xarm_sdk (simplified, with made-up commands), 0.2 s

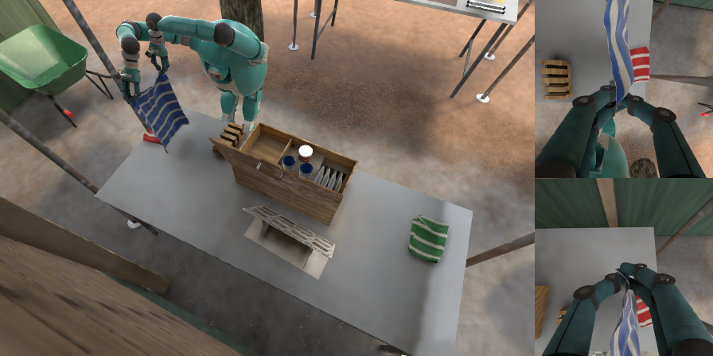R 654 -131 461, 57 -1 -82, 2 -100 2, 0, tips 0 -2 146, 12 3 146, -12 4 148. L 428 -130 453, 23 -13 -96, -3 -99 12, 0, tips 0 2 144, 12 -4 147, -12 -2 147. Base. Camera 1235 861 1382, -43 -23 -87, -42 91 -3
right.set_servo_cartesian([654.3, -130.8, 461.0, 178.5, -34.6, 1.8])
right.set_gripper_position(0)
right.move_thumb(0.0, -2.4, 145.6)
right.move_index(11.5, 2.9, 145.8)
right.move_middle(-11.5, 3.8, 147.5)
left.set_servo_cartesian([427.9, -129.8, 452.9, 172.7, -13.5, 0.2])
left.set_gripper_position(0)
left.move_thumb(0.0, 2.1, 144.2)
left.move_index(11.5, -3.8, 146.5)
left.move_middle(-11.5, -2.1, 146.9)
base.move(0.0, 0.0, 0.0)

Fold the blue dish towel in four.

right.set_servo_cartesian([654.3, -130.8, 461.1, 178.5, -34.7, 1.7])
right.set_gripper_position(4)
right.move_thumb(0.0, 26.5, 125.3)
right.move_index(11.5, -19.4, 133.2)
right.move_middle(-11.5, -21.3, 132.4)
left.set_servo_cartesian([427.9, -129.8, 452.9, 172.7, -13.5, 0.3])
left.set_gripper_position(1)
left.move_thumb(0.0, -23.7, 126.6)
left.move_index(11.5, 19.0, 133.2)
left.move_middle(-11.5, 20.7, 133.1)
base.move(0.0, 0.1, 0.0)
